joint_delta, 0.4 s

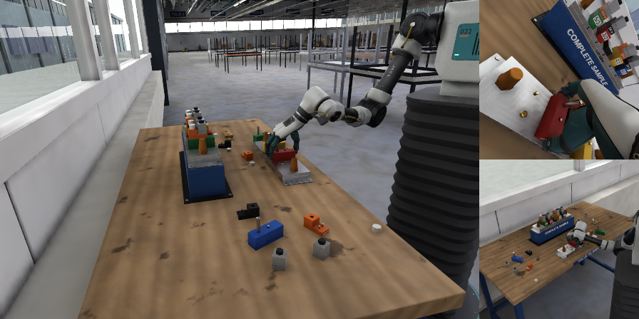R joints 16 15 91 -13 -80 24, 491 -410 937, -12 -20 -97, 86 -51 0, 80, tips 14 0 124, 24 95 126, 6 95 125, -10 43 56, -22 42 51. Torso joints 448. Base. Camera 1292 241 1327, -62 -69 -37, -73 68 -4

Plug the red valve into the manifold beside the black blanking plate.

R501500501500496499502t500498500i500502500m500502500r500499500l500500500 B500500500
